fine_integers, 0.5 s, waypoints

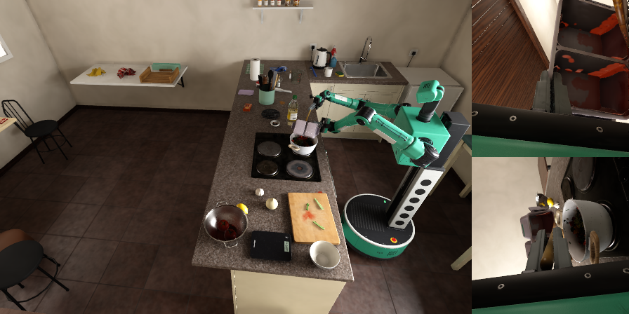R 741 -266 237, 52 83 -22, -2 -25 -97, 8. L 704 -25 259, 80 46 38, 11 50 -86, 2. Base. Camera 834 1632 1305, 21 -73 -65, -97 -25 -3
74090,-26555,23672,-17757,4065,-4794,842,70434,-2533,25872,-9065,7923,-5764,245,0,0,0

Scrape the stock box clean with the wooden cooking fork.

67801,-29330,17008,-14343,4014,-4298,43,70450,-2452,25893,-9054,7900,-5766,0,-10,8,1
